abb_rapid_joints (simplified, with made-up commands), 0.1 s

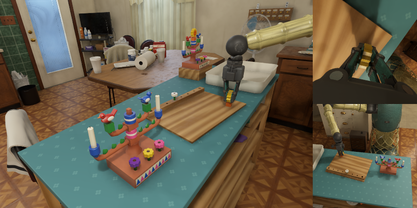R joints 134 64 37 103 -75 -75 -63, 695 -494 57, 0 1 -100, -100 -2 0, 18. Torso joints 555. Camera 503 370 436, 52 -73 -44, -83 -56 -5
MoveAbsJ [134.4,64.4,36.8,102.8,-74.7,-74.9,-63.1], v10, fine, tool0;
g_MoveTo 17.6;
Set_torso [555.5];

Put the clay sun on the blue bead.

MoveAbsJ [134.9,64.4,36.8,102.7,-74.5,-75.4,-63.1], v20, fine, tool0;
g_MoveTo 11.8;
